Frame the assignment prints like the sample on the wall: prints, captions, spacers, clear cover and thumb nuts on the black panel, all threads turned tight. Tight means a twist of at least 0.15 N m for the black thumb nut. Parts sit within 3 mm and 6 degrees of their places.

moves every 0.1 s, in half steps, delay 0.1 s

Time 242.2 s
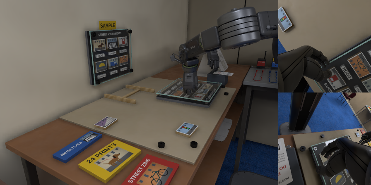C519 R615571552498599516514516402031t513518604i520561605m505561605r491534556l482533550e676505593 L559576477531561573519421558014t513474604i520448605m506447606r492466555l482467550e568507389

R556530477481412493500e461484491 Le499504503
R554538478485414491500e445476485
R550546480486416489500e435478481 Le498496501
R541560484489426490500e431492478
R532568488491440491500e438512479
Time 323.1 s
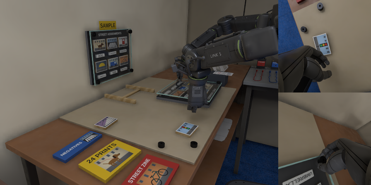C519 R567586569499600499490501600016t512526604i521553606m505555605r492535547l482534543e633506570 L550576430511561579504421561014t513474604i520448605m506447606r492466555l482467550e582508347

R504492500501426497500t500498500i500502500m500502500e541478519
R504494500499388498500t500498500i500502500m500502500e582496536
R504496500500372500500t500494500i500507500m500505500r500500501l500500501
R503496501500366500500t501493500i499507500m500505500r499500503l500500502
R503496501501366502500r499499503l500499503e586508525
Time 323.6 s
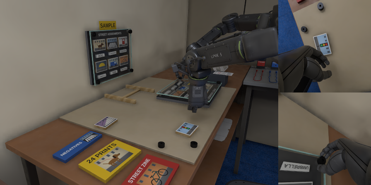C519 R567586569501600499430501571028t512520604i520560606m505560605r492534549l481534544e646505576 L551576430511561579504421561014t513474604i520448605m506447606r492466555l482467550e582508347

R503498501501370502500e566508514
R503496501499378503500r500500502l501498503e546506510
R502496504500392504500r500500502e524508505
R498494505500408504500l501499502
R496494506500418504500r500500502
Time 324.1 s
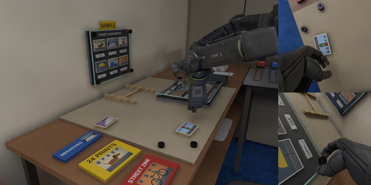C519 R568586569503600500400503497032t513517604i520562606m505562605r492534553l482532548e656506578 L551576430511561579504421561014t513474604i520448605m506447606r492466555l482467550e582507347

R497496503500418504500
R498498501499406503500r500500502l500501501
R499496498499390503500t500503500i500497499m500498500
R498496496497378503500m500499500
R498496495495370504500t500509499i500494499m500496499r500500499l500500499
